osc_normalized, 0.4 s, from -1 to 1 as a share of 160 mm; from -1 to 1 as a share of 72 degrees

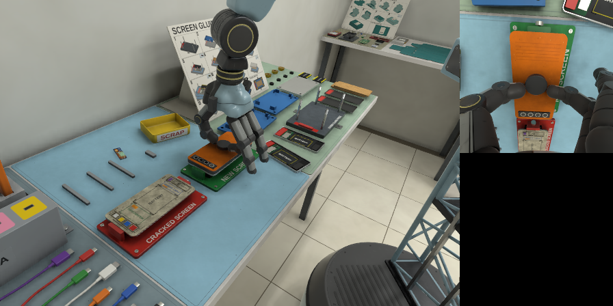R 667 -110 854, 0 0 -100, -78 63 0, 34, tips 0 -30 157, 30 105 171, 0 27 159, -30 106 171. Camera 740 553 1285, -12 -82 -56, -99 8 10

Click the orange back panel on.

[0.000, -0.003, 0.059, 0.000, 0.000, 0.000, 0.47, 0.000, -0.023, 0.007, 0.000, 0.118, -0.078, 0.000, 0.025, 0.013, 0.000, 0.117, -0.080]
